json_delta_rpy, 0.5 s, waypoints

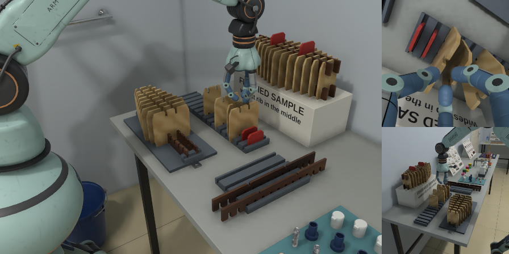R 522 -200 145, -1 0 -100, 26 97 0, 16, tips 0 -16 147, 14 8 146, -14 8 146. Base. Camera -194 -730 579, 59 62 -52, 70 -71 -5

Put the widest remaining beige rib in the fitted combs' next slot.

{"arm": {"position": {"x": 3.8, "y": -3.1, "z": -1.1}, "rotation": {"roll": -0.4, "pitch": -0.6, "yaw": 0.0}, "grip": 0.11, "thumb": {"thumb_x": 0.0, "thumb_y": 0.5, "thumb_z": 0.0}, "index": {"index_x": 0.0, "index_y": 0.4, "index_z": -0.2}, "middle": {"middle_x": -0.2, "middle_y": 0.0, "middle_z": 0.0}}}
